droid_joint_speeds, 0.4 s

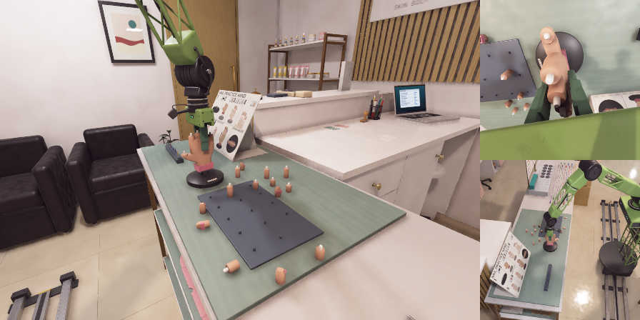R joints -18 54 94 0 32 23, 889 263 127, 0 0 -100, 10 100 0, 28. Torso joints 839. Base. Camera 525 -340 362, 61 70 -37, 74 -67 -3

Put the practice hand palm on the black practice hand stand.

[0.00, 0.03, -0.01, -0.02, -0.02, 0.02, 1.00, 0.000, 0.000, 0.000, 0.000]
